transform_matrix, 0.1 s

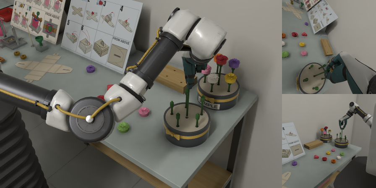R 482 -526 196, 0 0 -100, 76 64 0, 1, tips 15 36 125, 16 59 126, 6 45 64, -10 42 57, -22 41 52. Base. Camera -171 -877 725, 61 50 -61, 60 -80 -5
matrix: -0.644 0.765 0.001 0.482 0.765 0.644 0.000 -0.526 0.000 0.000 -1.000 0.196; gripper: 0.001; thumb: 0.015 0.036 0.125; index: 0.016 0.059 0.126; middle: 0.006 0.045 0.064; ring: -0.010 0.042 0.057; little: -0.022 0.041 0.052
base: 0.000 0.000 0.000

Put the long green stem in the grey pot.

matrix: -0.644 0.765 0.001 0.482 0.765 0.644 0.000 -0.526 0.000 0.001 -1.000 0.191; gripper: 0.000; thumb: 0.015 0.044 0.122; index: 0.017 0.051 0.124; middle: 0.006 0.044 0.064; little: -0.021 0.041 0.053
